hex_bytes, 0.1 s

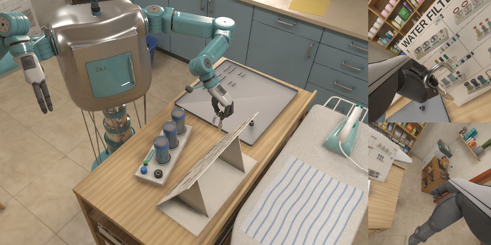R -430 699 792, 0 100 0, 43 0 -90, 96, tips 15 -12 123, 21 106 124, 4 106 125. L 144 960 972, 3 100 3, -85 1 53, 1, tips 15 -38 124, 24 -54 125, 7 -53 125. Base. Camera 1142, 0 72 70, 100 0 0

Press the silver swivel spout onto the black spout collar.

8008008008008008000008008008008008008008008008009228767ED8028147D1FFF800800800800800800800800800800800800
